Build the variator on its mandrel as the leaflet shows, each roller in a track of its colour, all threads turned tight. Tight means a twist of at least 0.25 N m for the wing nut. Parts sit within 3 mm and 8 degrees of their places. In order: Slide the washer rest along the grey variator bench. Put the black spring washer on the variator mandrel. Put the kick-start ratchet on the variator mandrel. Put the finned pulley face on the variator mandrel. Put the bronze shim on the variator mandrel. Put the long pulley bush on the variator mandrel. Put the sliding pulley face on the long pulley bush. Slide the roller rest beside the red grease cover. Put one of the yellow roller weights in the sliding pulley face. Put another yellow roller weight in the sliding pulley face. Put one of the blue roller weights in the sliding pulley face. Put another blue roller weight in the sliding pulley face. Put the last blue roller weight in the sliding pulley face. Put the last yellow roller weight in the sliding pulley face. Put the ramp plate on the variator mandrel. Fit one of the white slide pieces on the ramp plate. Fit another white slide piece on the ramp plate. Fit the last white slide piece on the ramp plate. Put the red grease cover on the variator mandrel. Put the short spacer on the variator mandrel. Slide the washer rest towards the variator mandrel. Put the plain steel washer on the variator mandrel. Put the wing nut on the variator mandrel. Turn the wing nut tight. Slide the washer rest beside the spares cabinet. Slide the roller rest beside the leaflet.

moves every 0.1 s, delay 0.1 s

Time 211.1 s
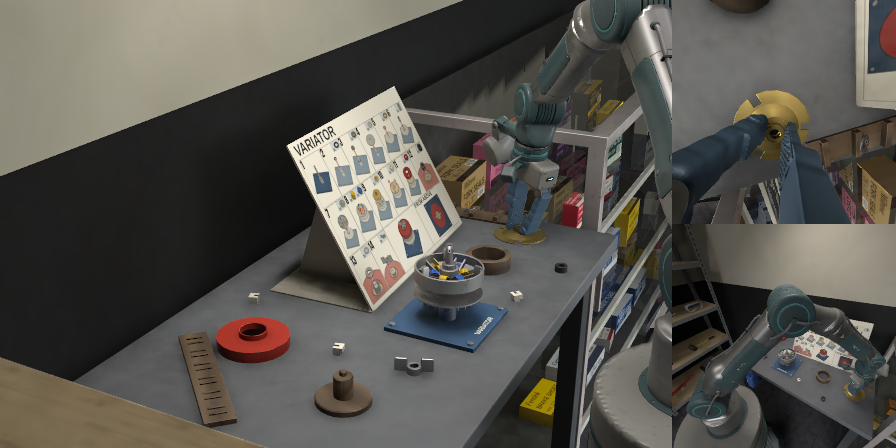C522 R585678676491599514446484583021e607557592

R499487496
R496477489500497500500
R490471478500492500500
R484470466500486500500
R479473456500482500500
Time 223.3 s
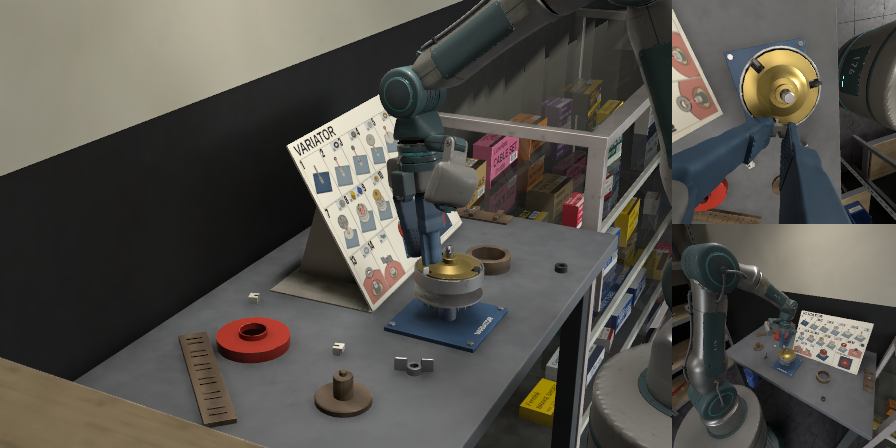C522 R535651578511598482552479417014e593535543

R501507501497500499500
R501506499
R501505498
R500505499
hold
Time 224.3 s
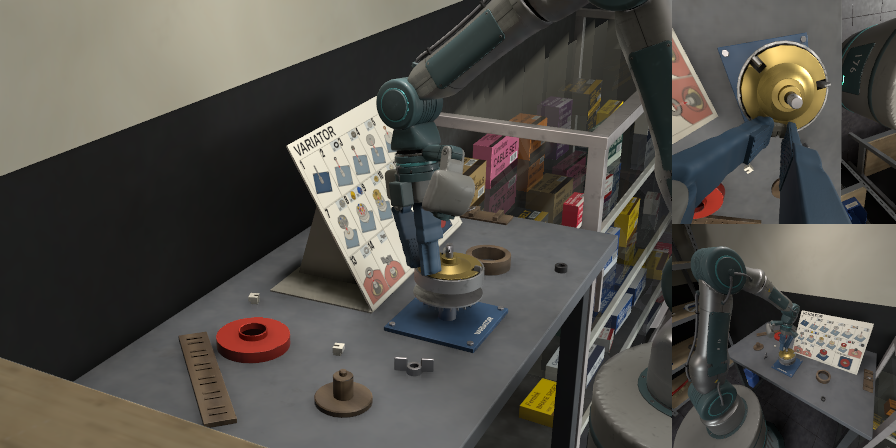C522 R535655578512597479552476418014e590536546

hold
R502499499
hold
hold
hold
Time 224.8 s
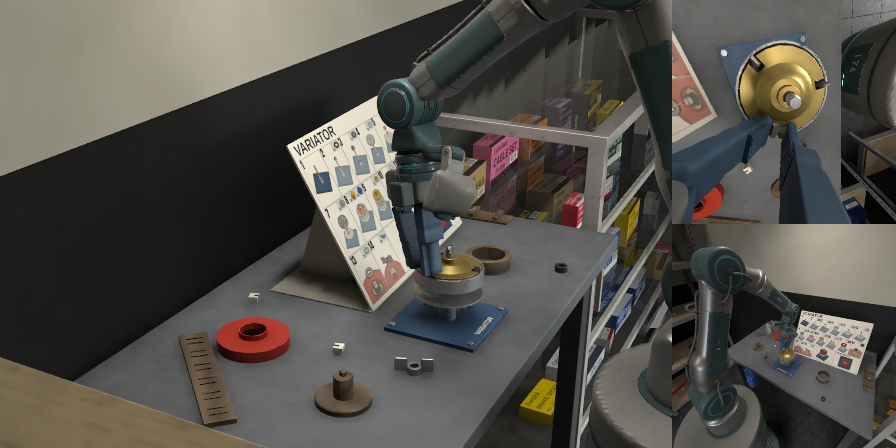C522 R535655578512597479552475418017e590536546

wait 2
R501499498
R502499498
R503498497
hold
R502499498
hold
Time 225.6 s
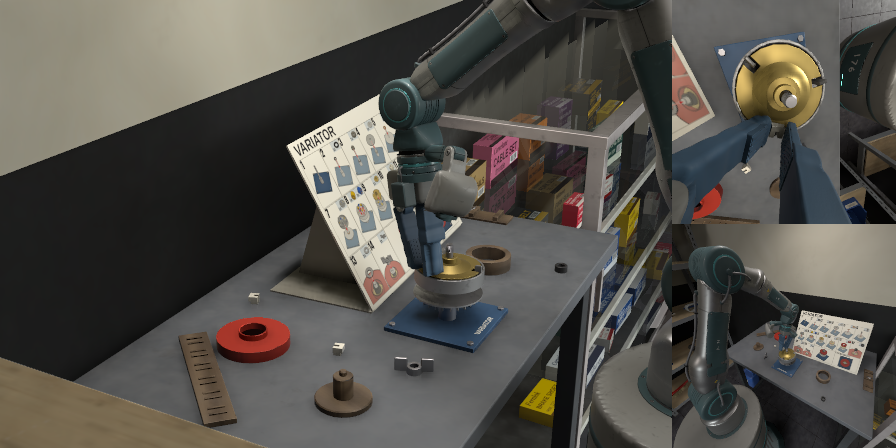C522 R535655577512597479552476418018e590536546

R500499501
R499499502
R499499502
R500499501
hold
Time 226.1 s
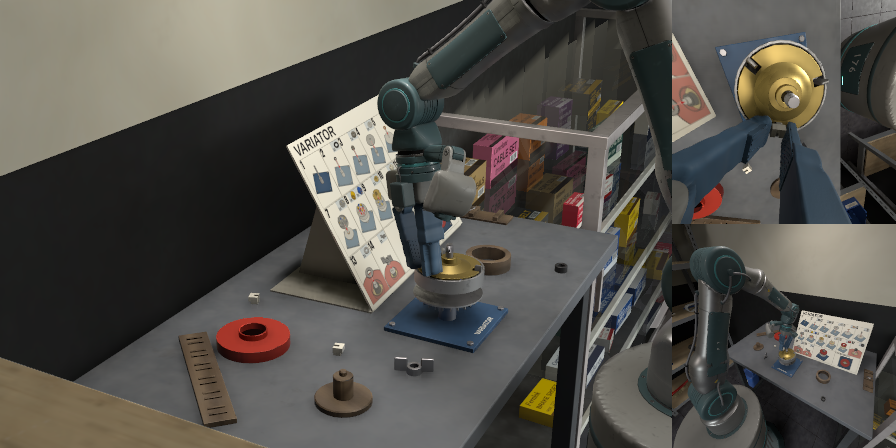C522 R535655577512597478552475418017e590536546

hold
R501499499501500498503
R502499499503500496500
R502499499505499493500
R502499499506498491500
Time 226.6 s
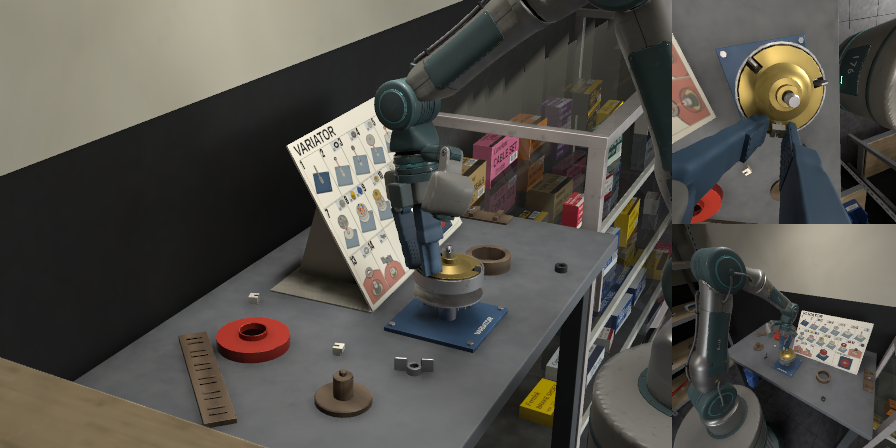C522 R535655577515597480551475418020e589536546

R501499499507497489500
R501499500508498489500
R502499500508498489500
R502498500507498490500
R501499500506498491500
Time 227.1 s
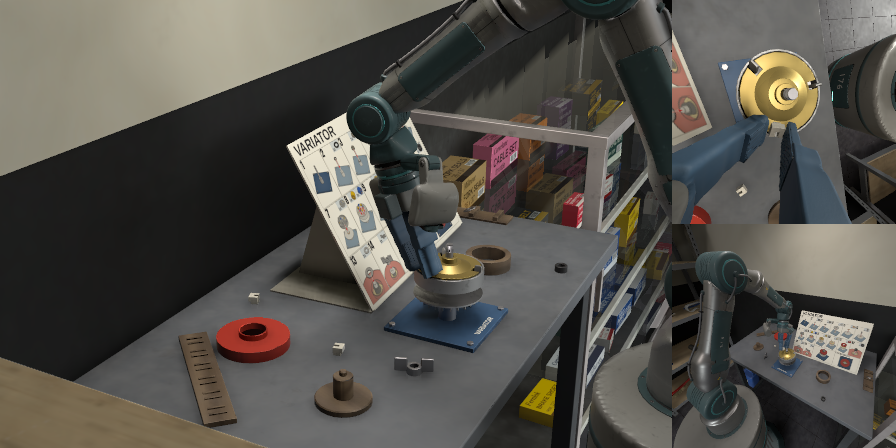C522 R535655577533594493550476416020e582539545

R500500500505499494500
R501500500
hold
R502498500500500500500
hold
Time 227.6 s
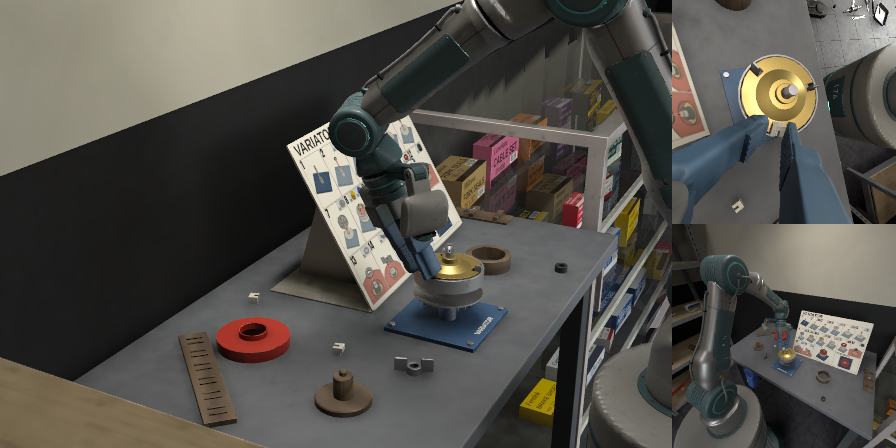C522 R535655577542591500549477416020e578540544

R501499500500500500479
hold
hold
hold
hold
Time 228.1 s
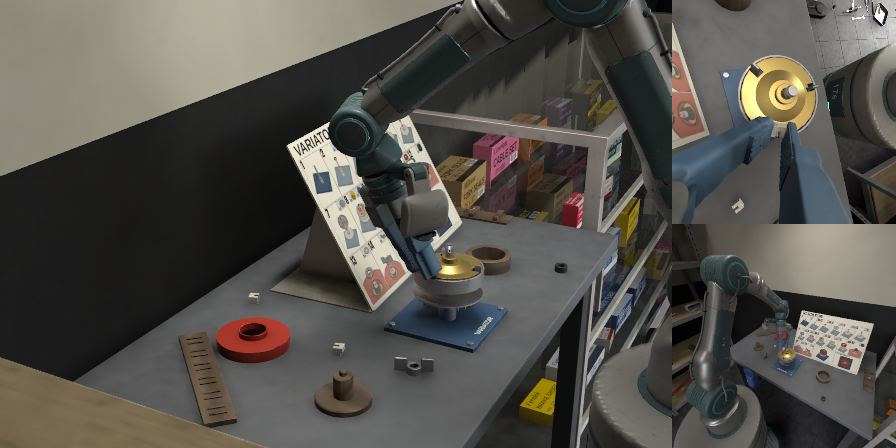C522 R535655578542591500549477416014e578541544

hold
R501498500
R500495499
R499491498
R499490498498500503500
R499492499495500507500
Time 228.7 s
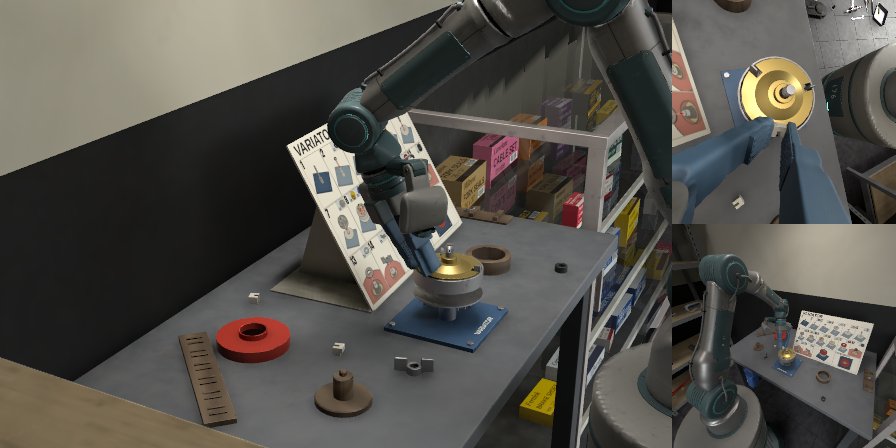C522 R535653577542591500549477416014e579540544

R501495501492500511500
R503496501490500515500
R504496501488501517500
R503495501489501517500
R502496501490500514500
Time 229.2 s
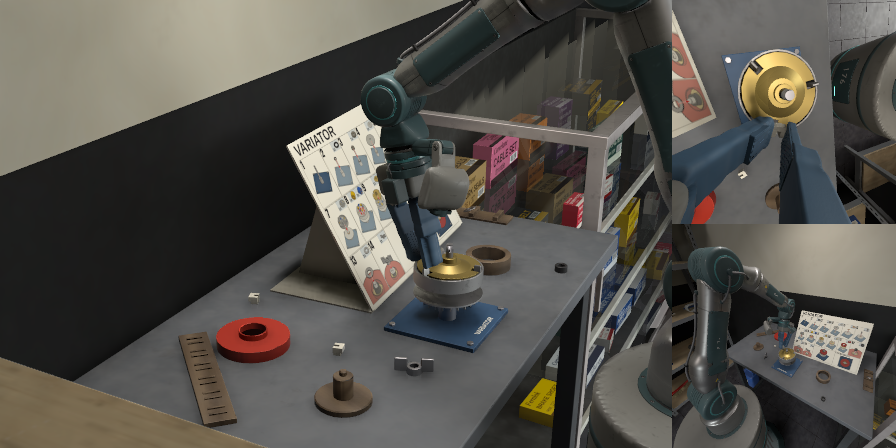C522 R535651577519597484554476419014e588536544

R502497500493500511500
R501497500496500507500
hold
hold
hold
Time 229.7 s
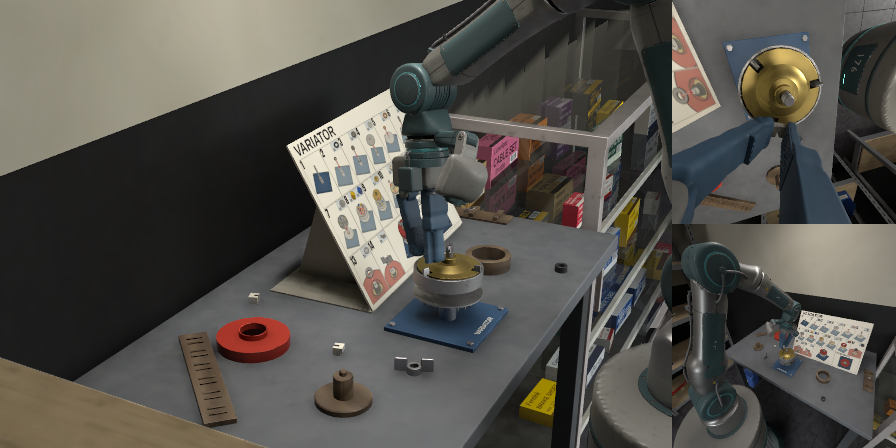C522 R535650578506597476557477421014e594534544

R500501500498501498500
R500503500496501497500
R500505500
R501505499
R501505498
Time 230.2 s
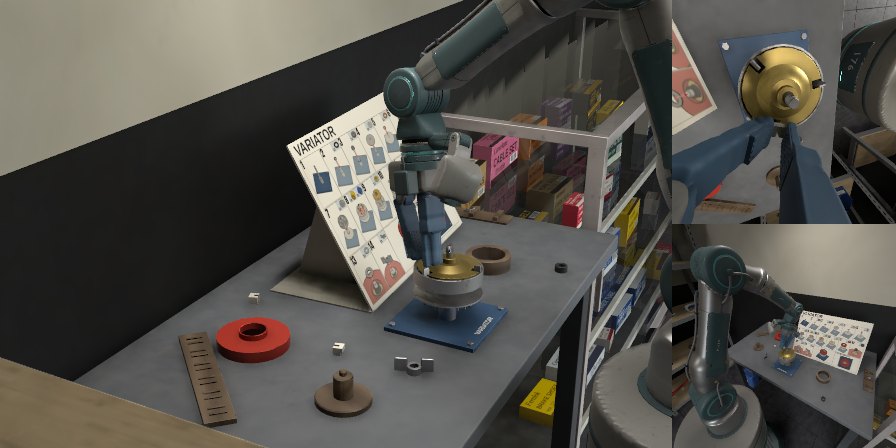C522 R535652578508596472556472422014e592536547

R500505499
R500506499
R500505499
hold
hold
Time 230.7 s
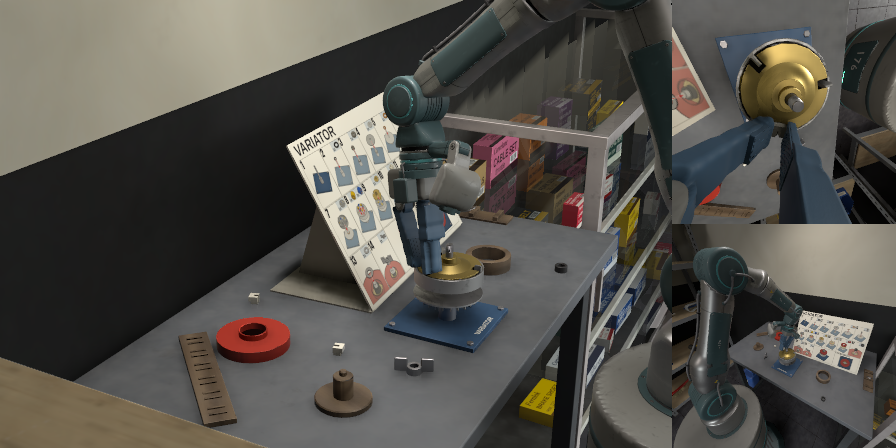C522 R535655577508596472556472422014e590536548

hold
R501499500500500500510
R501499500500500500504
hold
R501499499
R502498498
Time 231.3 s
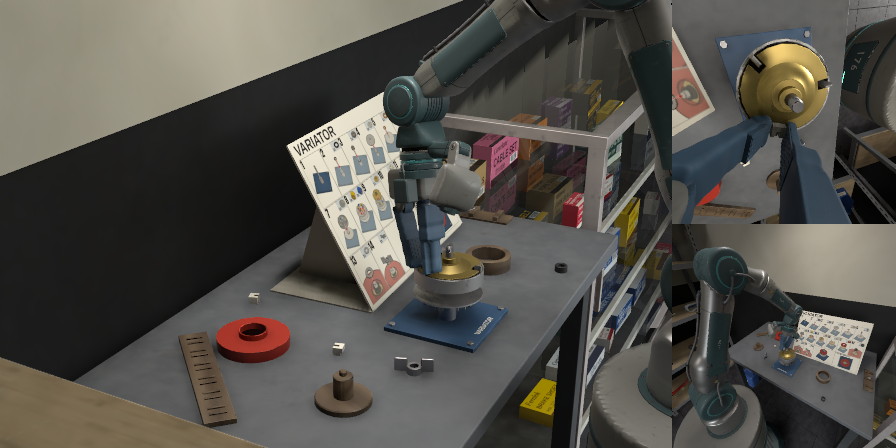C522 R535655578508596472556472422018e590536548

hold
hold
hold
R501501500
R501502500
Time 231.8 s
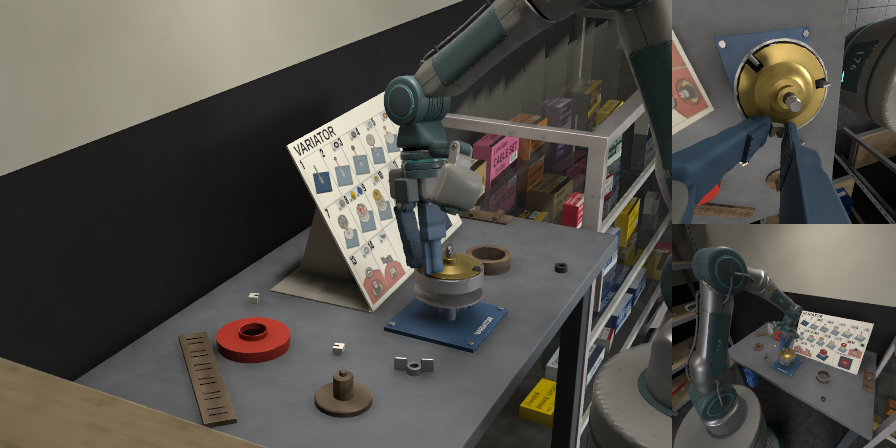C522 R535655577508596472556472422018e590536548

hold
hold
R500499500
R499499501
hold
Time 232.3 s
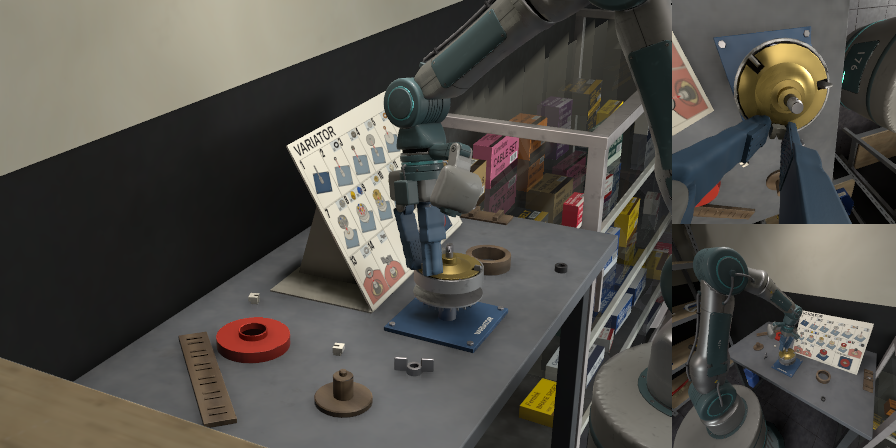C522 R535655577508596472556472422018e590537548

hold
R501498499
R501497499
hold
R501498500
